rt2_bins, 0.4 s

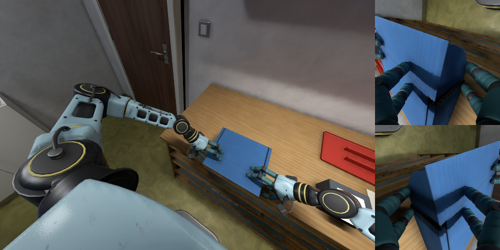R 411 -102 877, 10 69 -72, 12 71 69, 76, tips 19 -47 131, 19 46 131, -19 46 131, -19 -46 131. L 408 101 876, 13 -68 -72, -13 71 -70, 77, tips 19 47 131, 19 -46 131, -19 -47 131, -19 46 131. Base. Camera 117 43 1418, 54 36 -76, 56 -83 0

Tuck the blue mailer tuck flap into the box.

0 129 128 127 129 114 128 82 128 128 128 128 128 128 128 128 128 128 128 128 130 128 127 129 115 128 82 128 127 128 128 128 128 128 128 128 128 128 128 128 128 128
